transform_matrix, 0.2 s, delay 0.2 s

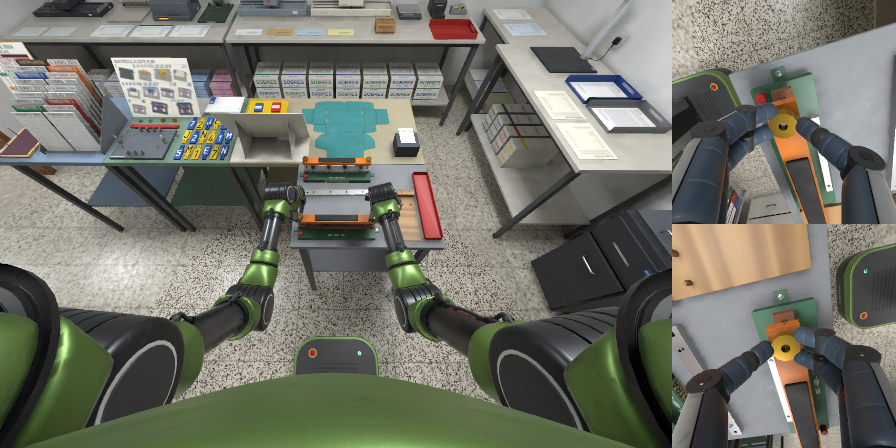R 627 -149 128, 0 -1 -100, -99 12 0, 18, tips 0 -18 145, 12 18 147, -12 16 146. L 626 154 128, 0 0 -100, 93 -36 0, 18, tips 0 20 145, 12 -15 147, -12 -17 146. Base. Camera 102 0 961, 50 0 -87, 1 -100 0
right matrix: -0.119 -0.993 -0.002 0.627 -0.993 0.119 -0.007 -0.149 0.007 0.001 -1.000 0.128; gripper: 0.018; thumb: 0.000 -0.018 0.145; index: 0.012 0.018 0.147; middle: -0.012 0.016 0.146
left matrix: 0.362 0.932 0.003 0.626 0.932 -0.362 0.000 0.154 0.001 0.003 -1.000 0.128; gripper: 0.018; thumb: 0.000 0.020 0.145; index: 0.012 -0.015 0.147; middle: -0.012 -0.017 0.146
base: 0.000 0.000 0.000

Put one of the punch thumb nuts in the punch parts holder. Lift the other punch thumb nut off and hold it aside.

right matrix: -0.120 -0.993 -0.001 0.626 -0.993 0.120 -0.005 -0.149 0.006 0.000 -1.000 0.140; gripper: 0.003; thumb: 0.000 -0.002 0.139; index: 0.012 0.004 0.142; middle: -0.012 0.006 0.143
left matrix: 0.362 0.932 0.003 0.625 0.932 -0.362 0.000 0.155 0.001 0.003 -1.000 0.139; gripper: 0.003; thumb: 0.000 0.009 0.142; index: 0.012 -0.008 0.144; middle: -0.012 -0.008 0.143
base: 0.000 0.000 0.001
